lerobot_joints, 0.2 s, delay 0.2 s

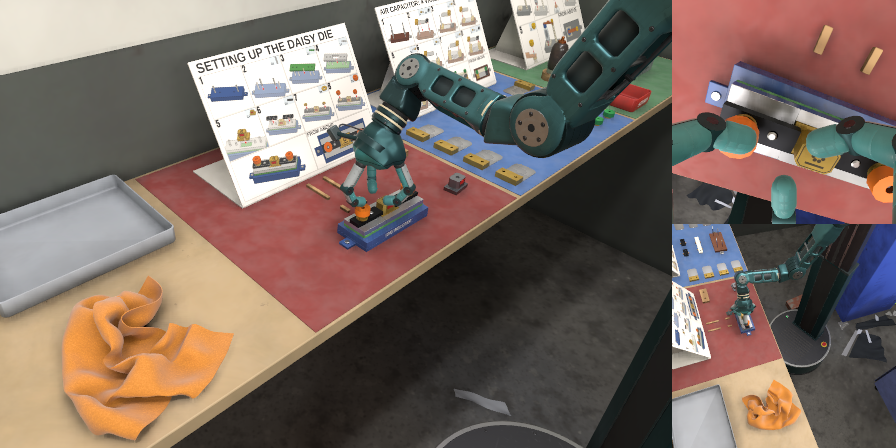R joints 36 17 74 41 -89 93, 448 -177 68, 2 1 -100, -62 -78 -2, 38, tips 0 -30 137, 23 13 136, -22 13 136. Torso joints 828. Base. Camera 279 685 656, 22 -77 -59, -96 -29 3
{"j1.pos": 36.2, "j2.pos": 17.3, "j3.pos": 74.4, "j4.pos": 40.9, "j5.pos": -89.4, "j6.pos": 92.7, "grip.pos": 26, "thumb_x.pos": 0.0, "thumb_y.pos": -30.2, "thumb_z.pos": 137.4, "index_x.pos": 22.7, "index_y.pos": 13.1, "index_z.pos": 136.2, "middle_x.pos": -22.4, "middle_y.pos": 12.9, "middle_z.pos": 136.2, "t1.pos": 827.9, "forward.pos": 0.0, "left.pos": 0.0, "turn_left.pos": 0.0}

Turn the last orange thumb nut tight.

{"j1.pos": 33.0, "j2.pos": 15.3, "j3.pos": 76.0, "j4.pos": 40.1, "j5.pos": -90.0, "j6.pos": 92.5, "grip.pos": 26, "thumb_x.pos": 0.0, "thumb_y.pos": -29.6, "thumb_z.pos": 140.3, "index_x.pos": 22.6, "index_y.pos": 13.3, "index_z.pos": 136.0, "middle_x.pos": -22.8, "middle_y.pos": 12.4, "middle_z.pos": 136.1, "t1.pos": 827.5, "forward.pos": 0.1, "left.pos": 0.0, "turn_left.pos": 0.0}
